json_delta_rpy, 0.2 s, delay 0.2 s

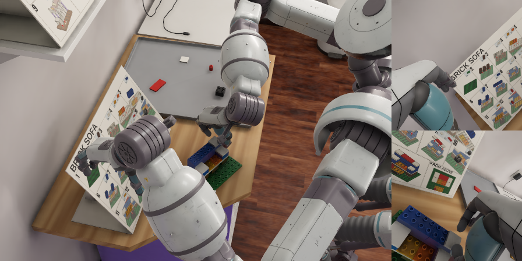R 507 206 81, -5 -13 -99, 96 -28 -1, 16, tips 23 32 133, 26 81 135, 9 56 79. L 579 605 302, 0 0 -100, -100 0 0, 119, tips 21 14 152, 30 -130 154, 6 -130 154. Base. Camera 107 1064 1183, 32 -58 -75, -87 -49 1

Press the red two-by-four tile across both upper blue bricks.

{"right": {"position": {"x": 32.0, "y": -16.8, "z": 4.8}, "rotation": {"roll": 0.9, "pitch": 0.0, "yaw": 1.1}, "grip": 0.23, "thumb": {"thumb_x": 0.1, "thumb_y": 1.2, "thumb_z": -1.6}, "middle": {"middle_x": 0.0, "middle_y": -1.1, "middle_z": 4.2}}}
